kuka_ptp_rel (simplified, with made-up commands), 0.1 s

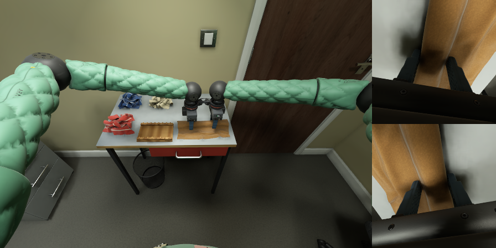R joints 84 42 -102 107 80 -76 -27, 727 -150 816, 0 0 -100, 100 7 0, 46. L joints 89 24 -108 102 85 -72 -7, 718 -27 816, 0 0 -100, -100 -7 0, 46. Torso joints 659. Base. Head 0 46. Camera 146 -2 1419, 69 0 -73, 0 -100 0

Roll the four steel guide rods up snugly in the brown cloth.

R: PTP_REL {A1 -0.05, A2 -0.06, A3 0.00, A4 -0.11, A5 -0.03, A6 0.04, A7 -0.04}
R: GRIP(43.2)
L: PTP_REL {A1 0.00, A2 -0.09, A3 -0.02, A4 -0.19, A5 0.05, A6 -0.08, A7 -0.36}
L: GRIP(44.4)
